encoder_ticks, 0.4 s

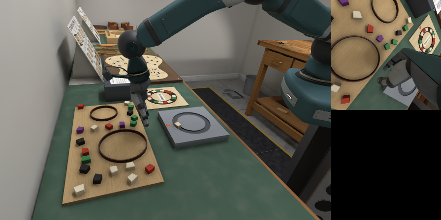R joints -26 58 65 68 82, 574 287 72, -48 43 -77, 33 -72 -61, 14, tips 15 26 125, 16 67 125, 7 43 74. Torso joints 681. Base. Camera 376 766 429, 23 -83 -51, -95 -31 6
1755,2704,2792,2827,2982,14,15,26,125,16,67,125,7,43,74,681,0,0,2048

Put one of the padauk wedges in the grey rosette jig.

1730,2728,2743,2612,2580,14,15,26,125,15,67,125,7,43,74,681,0,0,2048
